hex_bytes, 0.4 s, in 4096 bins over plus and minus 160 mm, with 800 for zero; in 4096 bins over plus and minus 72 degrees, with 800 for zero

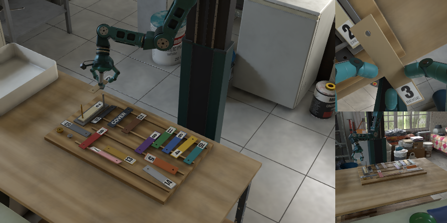R -254 1235 1683, 0 100 0, 9 0 100, 41, tips 0 -30 136, 26 15 136, -23 14 136. Base. Camera 1326, 2 64 77, 100 -3 0

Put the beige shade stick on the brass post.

9425806588048047C7D28800800800800800800800800800800800800
